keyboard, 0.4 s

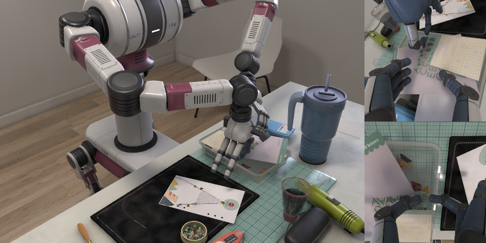R 164 687 901, 3 100 -3, -65 0 -76, 13, tips 0 -16 129, 23 102 129, 0 14 130, -23 102 129. L 204 654 1018, -5 70 -71, -84 36 41, 59, tips 0 39 145, 23 -38 146, 0 -38 146, -23 -38 146. Camera 738, -1 52 85, 100 2 0

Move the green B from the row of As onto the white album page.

R> d1 f2 x9 thumb 0 4 0 middle 0 -4 1 L> f1
